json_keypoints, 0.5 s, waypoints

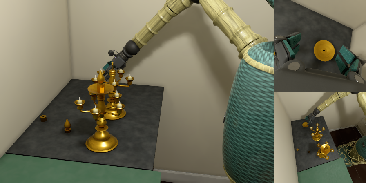R 952 -376 128, 62 31 -72, 43 -90 -1, 108. Camera 98 1031 772, 38 -83 -42, -90 -43 3
{"arm": {"points": [876.7, -412.9, 214.2, 924.0, -318.3, 128.9, 979.1, -433.3, 127.2]}}

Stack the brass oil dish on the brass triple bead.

{"arm": {"points": [902.1, -442.7, 155.7, 950.3, -346.4, 71.8, 1006.8, -463.6, 70.7]}}
